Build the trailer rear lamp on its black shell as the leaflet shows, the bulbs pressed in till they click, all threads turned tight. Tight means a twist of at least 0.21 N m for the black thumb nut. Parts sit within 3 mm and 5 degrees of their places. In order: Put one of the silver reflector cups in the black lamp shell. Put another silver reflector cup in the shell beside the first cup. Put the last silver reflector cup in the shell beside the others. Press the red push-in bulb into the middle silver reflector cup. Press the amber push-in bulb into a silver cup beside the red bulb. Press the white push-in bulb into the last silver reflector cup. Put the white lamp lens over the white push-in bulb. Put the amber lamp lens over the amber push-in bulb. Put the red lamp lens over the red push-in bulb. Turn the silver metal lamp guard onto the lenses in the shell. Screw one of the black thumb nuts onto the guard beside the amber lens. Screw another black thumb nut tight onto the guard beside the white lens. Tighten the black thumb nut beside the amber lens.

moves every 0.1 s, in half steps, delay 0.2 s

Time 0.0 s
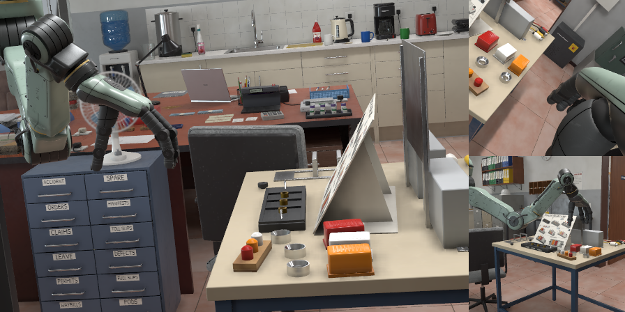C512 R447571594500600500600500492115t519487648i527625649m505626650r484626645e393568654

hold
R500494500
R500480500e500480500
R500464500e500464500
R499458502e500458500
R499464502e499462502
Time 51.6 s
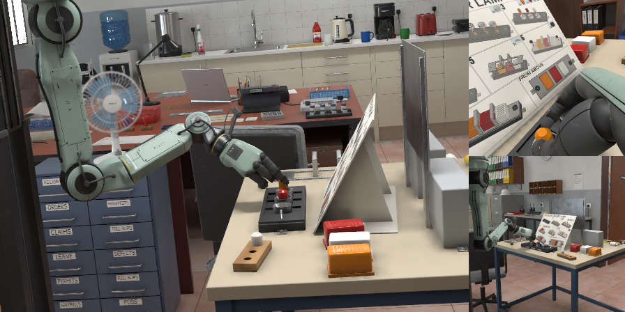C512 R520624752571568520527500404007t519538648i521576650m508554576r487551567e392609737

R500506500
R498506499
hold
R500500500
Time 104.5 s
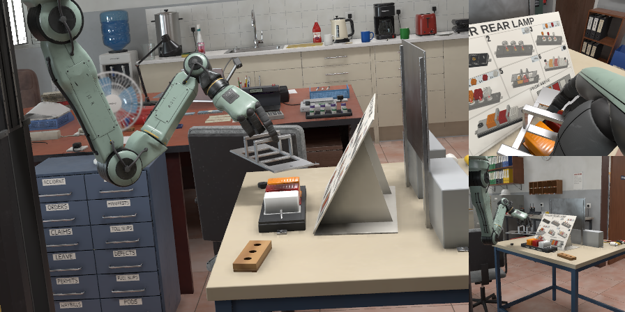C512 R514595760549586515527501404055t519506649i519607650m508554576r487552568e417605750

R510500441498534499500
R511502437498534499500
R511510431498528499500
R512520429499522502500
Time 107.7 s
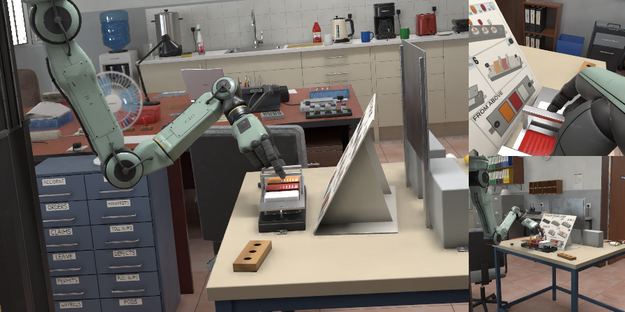C512 R520613733551586495491500400055t519506649i520606650m508554576r487552568e417605745

R500512500t502531497i502469497
R500498500
hold
hold
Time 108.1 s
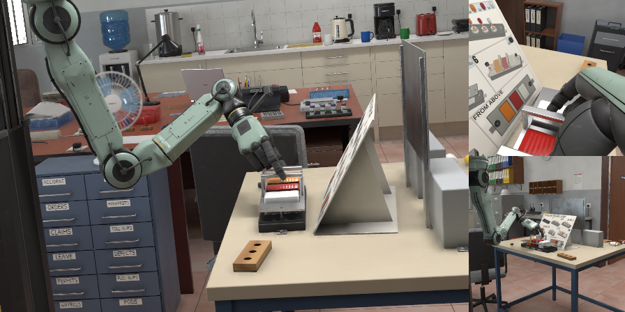C512 R520613733551586495491500400055t519506649i519606650m508554576r487552568e417605745

hold
hold
hold
R500492500t502530498i503471498
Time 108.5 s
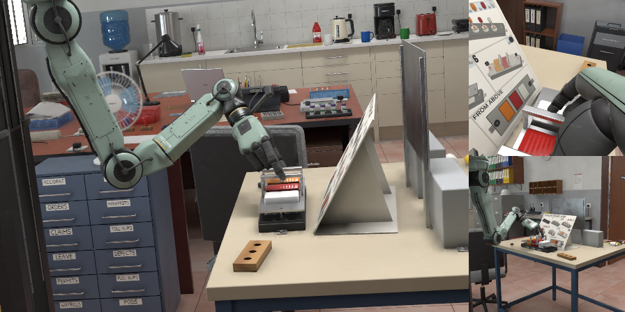C512 R520613733550586495491500400055t519506649i519606650m508554576r487552568e417605745

R500488500
hold
hold
hold
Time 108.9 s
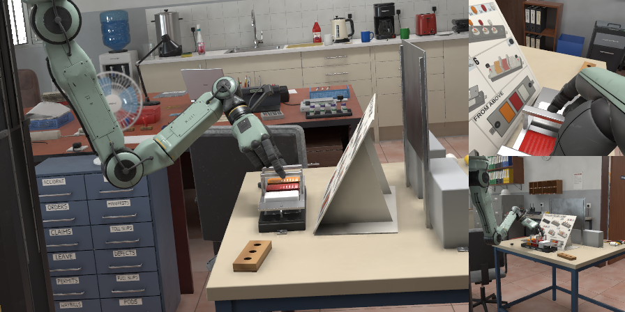C512 R520612733550586495491500400055t519506649i519606650m508554576r487552568e418605745

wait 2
R497498500501502498500
R496502499t502531497
R497506500
R498508499
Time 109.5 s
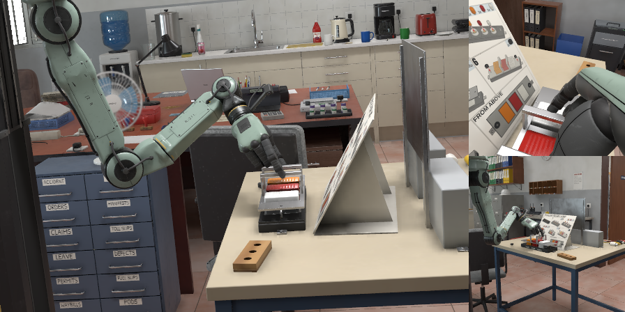C512 R520612733551586495490500401055t519506649i519606650m508554576r487552568e417605745

R500508500
R500508500
R499508502
R497510500t503530498
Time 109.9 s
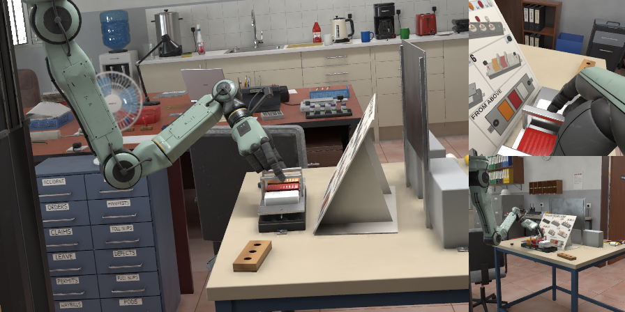C512 R520615733551586495490500401055t519506649i520606650m508554576r487552568e416605744

R498510499
R498508499
R500508500
R499506502
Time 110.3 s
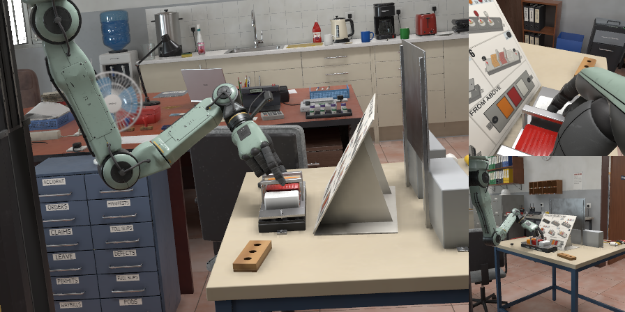C512 R520617733551586495490500401055t519506649i520606650m508554576r487552568e415606744

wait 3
R500500500t501516500i501485500
R500498500t500499500i500499500
Ri500501500
hold
R500498500t501500500i500501500
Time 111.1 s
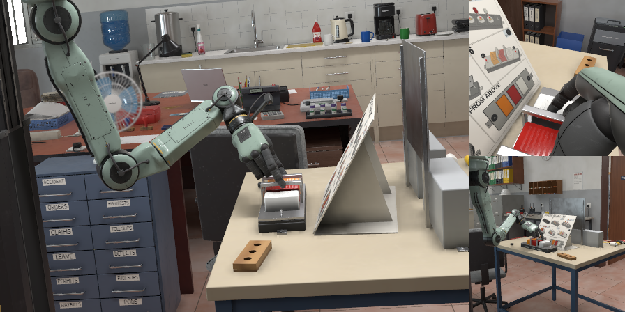C512 R520618733551586495490500401059t519503649i519609650m508554576r487552568e415606744

hold
R500496500t500495500i500504500m500500501r500500501
R500492500t500492500i500508500m500499506r500498505
R500484500t500494500i500506500m500498509r500499506
R500478500t500498500i500502500m500498509r500499506
R498470499t500501500m500500507r500499506
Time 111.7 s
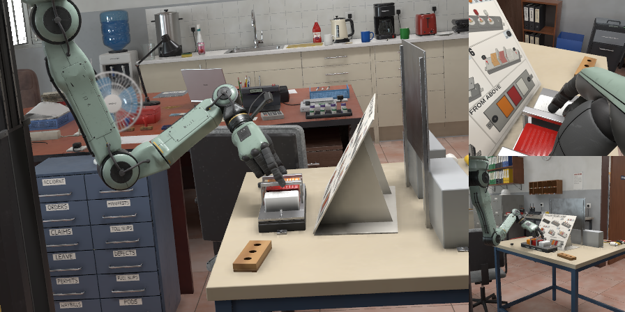C512 R520617733551586495490500401068t519497649i519615650m508553579r487551571e416606744

R498468499m500501505r500498505
R500480500r500498504
hold
hold
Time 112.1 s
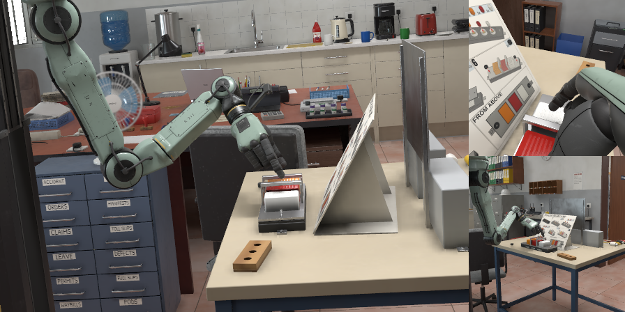C512 R520610733551586495490500401067t519497649i519615650m508553589r487549578e418605745

Rr500500501
R500500503t500502500i500498500
R496500520t500505500i500494500
R491500542t500508500i500491500
R489500556500490503500t500510500i500490500
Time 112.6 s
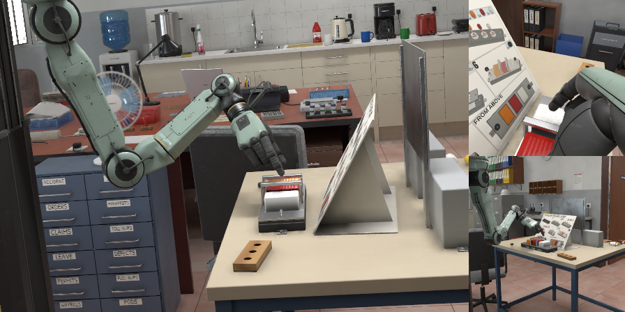C512 R520610734551586495490500401066t519498649i519614650m508553589r487548580e418605746

R491500560499478507500t500511500i500489500
R491500555499472510500t500511500i500489500
R493500549501468511500t500511500i500489500
R495498543501466511500t500510500i500495500
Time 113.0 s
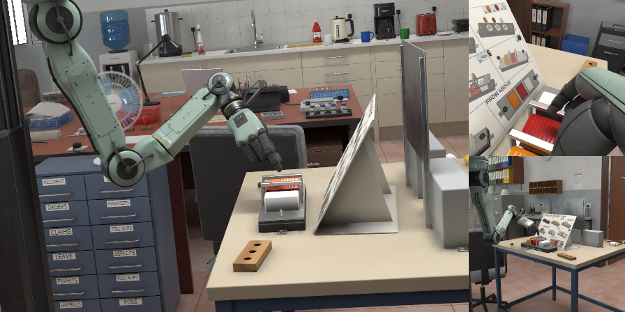C512 R518610747548588500501499400047t519510649i519601650m508553589r487548580e417605748

R494498542498464512500t500502500i500495500
R494498539497466510500t500502500
R495500537497466510500
R496500536497466510500t501509499i501491499m500500498r500500497
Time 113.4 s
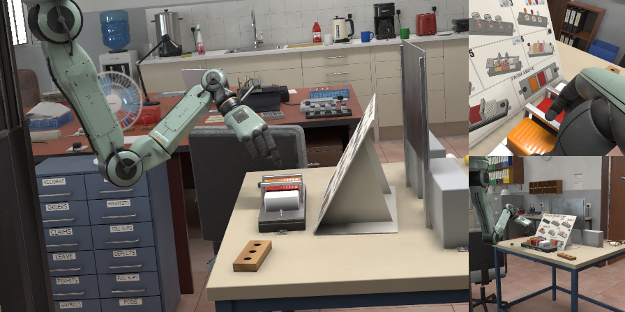C512 R516610758538592511530499404034t519519649i520592650m508553589r487548580e416605749

R496500536497466510500t500501500i500499500m500500501r500500499
R495498537495466512500t500504500i500496500m500499500
R495498537494466510500t500497500i500504500m500500501r500500502
R498498537494466508500i500503500
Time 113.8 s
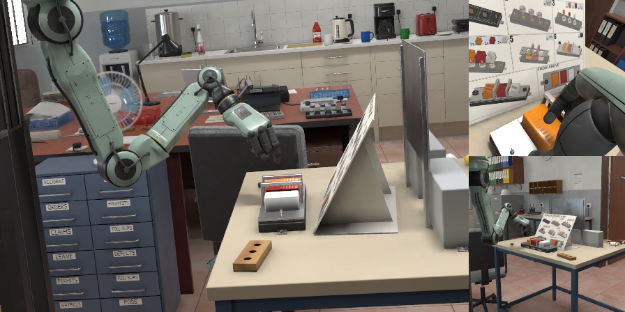C512 R514610767526595516554500416028t519523649i520588650m508552589r487548579e416605749

R496500536494466508500t500498500
R496500536494466508500
R496500536494466508500
R495502537492466506500
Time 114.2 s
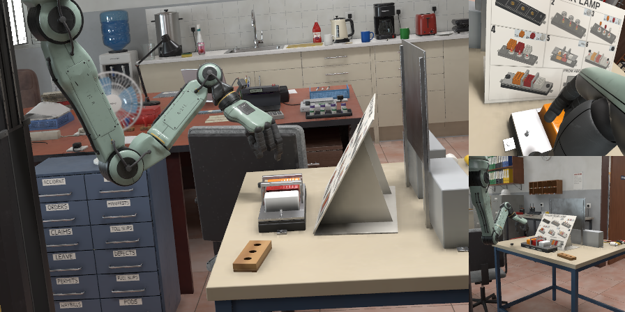C512 R513610774516597516572500430031t519522648i520591650m508553589r487548580e417605751

R495504540491466505500
R495506540491466505500
R495506540491468505500
R492508543491466505500
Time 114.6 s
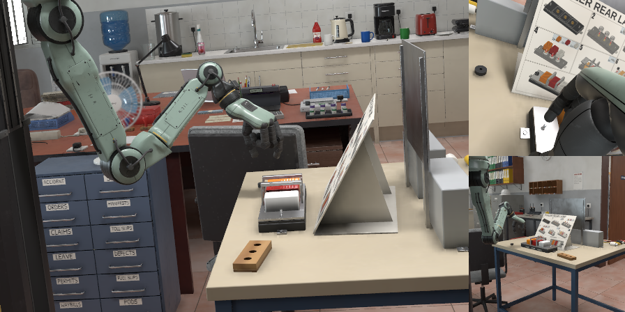C512 R512611783507599512588500452031t519521649i520591650m508553589r487548580e418604752

R493512546491466505500
R491518548490466502500
R490524549490468502500
R491540548494478501500
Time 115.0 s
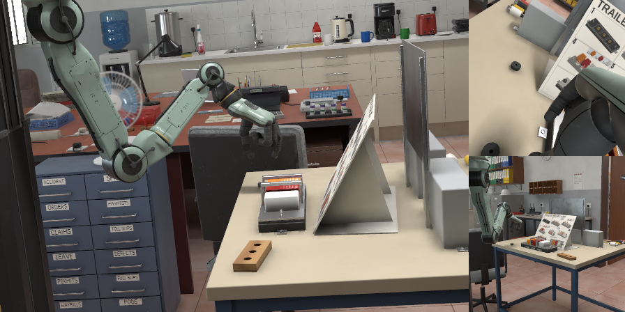C512 R510613792501600505597500476031t519522649i520591650m508553589r487548580e418603755

R493552546497486500500
R494554529
R497548513
R499528502501500498500
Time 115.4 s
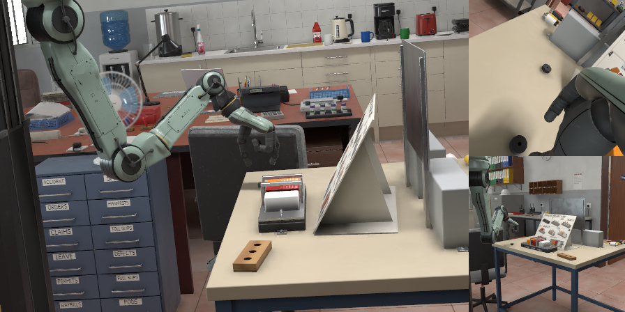C512 R509623803499600500600501492031t519522649i520591650m508553589r487548580e416604755

R500508500
hold
hold
R503516497t500502500i500499500
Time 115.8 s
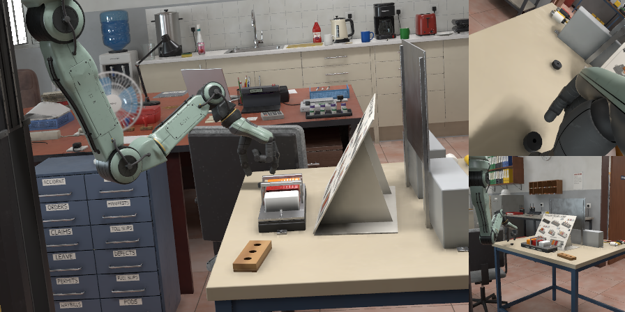C512 R509628803500600500600500492031t519522649i520591650m508553589r487548580e414605755

R504532495499500502500t500506500i500496500
R503536497t500509500i500492500
R503532500t500511500i500490500
R500524500t500510500i501489500
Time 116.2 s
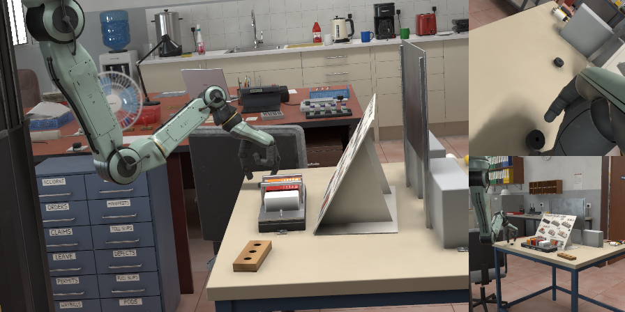C512 R509634803499600499600501492024t520527649i520587650m508553589r487548580e413605754

R500514500t500510500i501489500
Rt500502499i500497499r500500499
Rt501506498i501493498m500500497r500500497
Rt501512496i502488496m500500496r500500496
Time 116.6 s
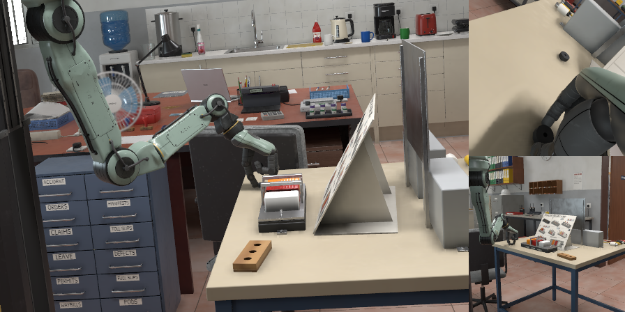C512 R509637803499600500600501492011t519535649i521578650m508553589r487548580e413605753

Rt501513496i502487496
Rt501514497i502487497m500500496r500500496
R498496499m500500496
R500478497m500500496r500500497
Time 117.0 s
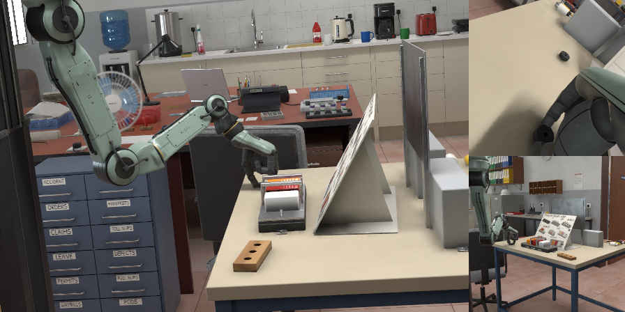C512 R509637803499600500600501492010t519536648i521577649m508553585r487548576e412605753

R504456493m500500496r500501497
R514446470500504500500
R525446445500506500500i502486496m500500496r500501497
R534454425500506500500
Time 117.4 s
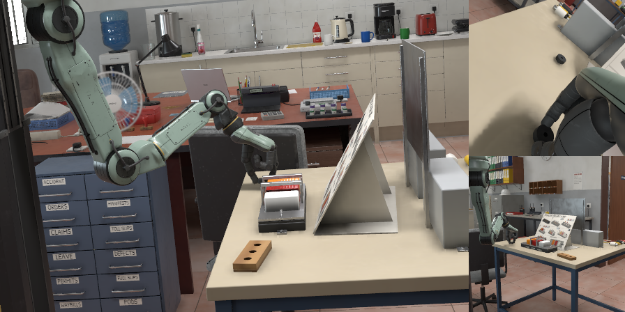C512 R510631801500600500600500492010t519536648i521578650m508553580r487549572e414605753

R540464411500508500500m500501497r500501497
R539468410500508500500
R535474417500508500500
R531490432t502513496r500501499
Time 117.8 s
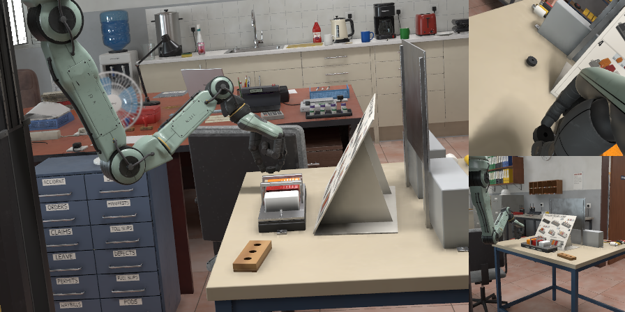C512 R518620781500600501599500486010t519536648i521577650m508554576r487550568e419604750

R523506451498502499500
R512520473
R505526491
R501518498
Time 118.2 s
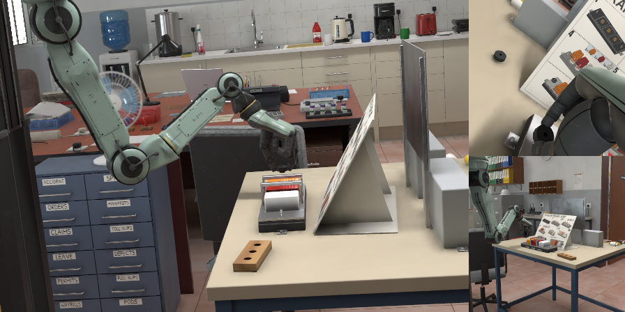C512 R523621770500600500599500483010t520536648i521578650m508554576r487551567e421604746

hold
hold
hold
R499500502
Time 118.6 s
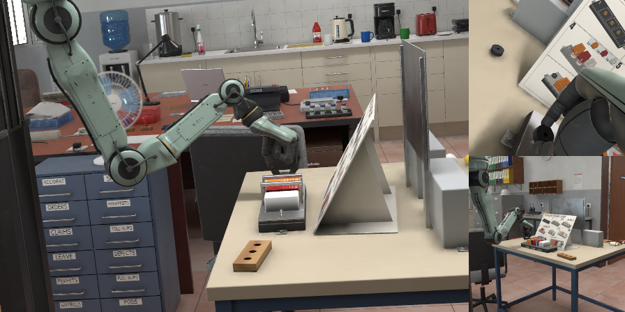C512 R523623770500600500599500483010t520536648i521577650m508554576r487551567e420604746

R499502502498500499500
R499506502
R499508502
R500508500
R500510500
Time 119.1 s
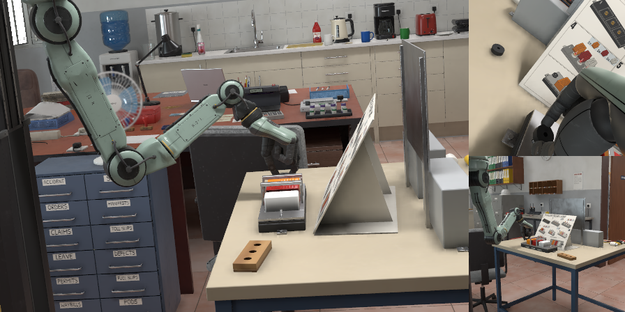C512 R523625770501600499599499483010t520536648i521577650m508554576r487551567e419604746

R498510499
R498510499
R500510500
R500510500
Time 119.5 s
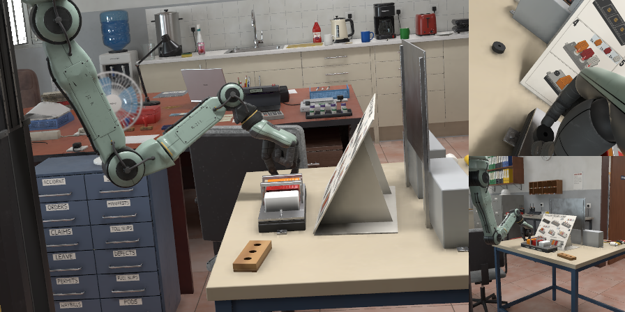C512 R523627770501600499599499483010t520536648i521578650m508554576r487551567e418605746

R500506500
R499502502
hold
hold
